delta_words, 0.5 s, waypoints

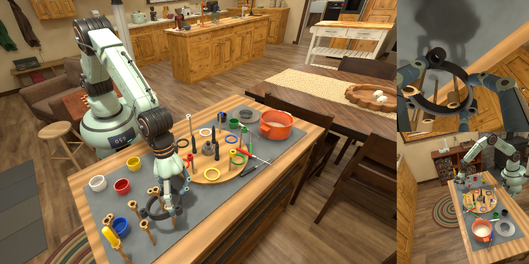R -102 520 356, 13 96 -26, 80 -26 -54, 84, tips 0 -62 147, 10 11 143, -62 38 146. Base. Camera 639, -4 61 79, 100 6 0

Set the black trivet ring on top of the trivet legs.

R left 3 up 9 away 5 tipnear 6 tipright 5 close 16t499518500i495499498m523478502 B500500500
